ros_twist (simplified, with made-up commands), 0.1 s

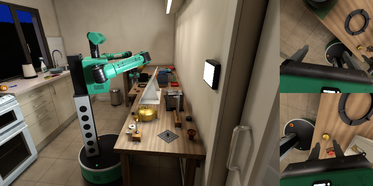R 432 192 72, 0 0 -100, 100 6 0, 40. L 423 418 177, 0 0 -100, 15 -99 0, 110. Base. Camera 108 -1357 566, 22 91 -36, 97 -25 -5

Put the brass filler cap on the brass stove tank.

right_twist: {linear: {x: 0.001, y: 0.009, z: -0.015}, angular: {x: 0.00, y: 0.00, z: 0.00}}
right_gripper: {position: 0.040}
left_twist: {linear: {x: 0.000, y: 0.000, z: 0.000}, angular: {x: 0.00, y: 0.00, z: 0.00}}
left_gripper: {position: 0.110}
cmd_vel: {linear: {x: 0.000, y: 0.000}, angular: {z: 0.00}}
